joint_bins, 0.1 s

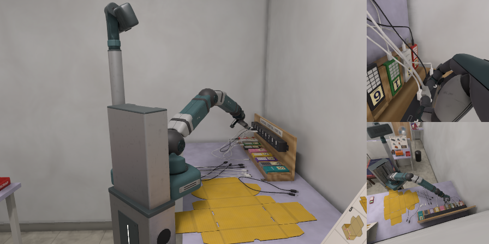R joints -12 57 56 9 -58, 875 145 187, 60 -40 -69, 58 81 4, 5, tips 17 33 107, 20 60 109, 6 45 63. Torso joints 590. Base. Camera -574 -739 580, 68 71 -20, 72 -70 -3

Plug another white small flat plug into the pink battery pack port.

128 130 126 129 128 0 128 130 126 128 127 126 128 128 128 128 128 128 128
